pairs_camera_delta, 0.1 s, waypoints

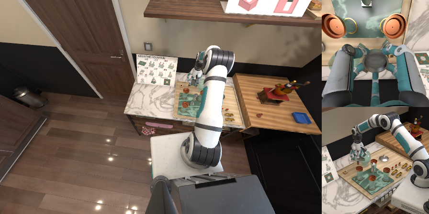R 305 -243 1014, 0 50 87, -44 -78 45, 59, tips 0 -38 146, 37 -12 146, 22 31 146, -22 30 146, -35 -11 146. Base. Camera 1792, 0 -50 -86

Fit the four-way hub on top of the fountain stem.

position x=+1 y=+50 z=-89 rotation rx=-0.4 ry=+0.1 rz=+0.3 grip=-15 thumb thumb_x=+0 thumb_y=+17 thumb_z=-6 index index_x=-21 index_y=+7 index_z=-8 middle middle_x=-14 middle_y=-20 middle_z=-10 ring ring_x=+13 ring_y=-19 ring_z=-9 little little_x=+21 little_y=+6 little_z=-8 | base forward=+0 left=+0 turn_left=+0.0
